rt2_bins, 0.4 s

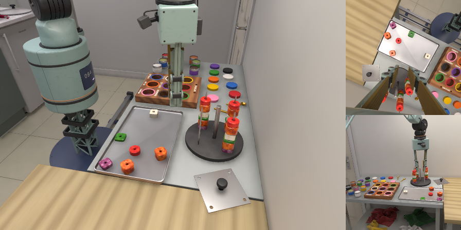R 679 -443 1039, 1 1 -100, -29 96 0, 37. Camera 768 -981 1365, -14 79 -59, 98 18 1

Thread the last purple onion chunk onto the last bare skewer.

0 73 84 103 128 128 177 192
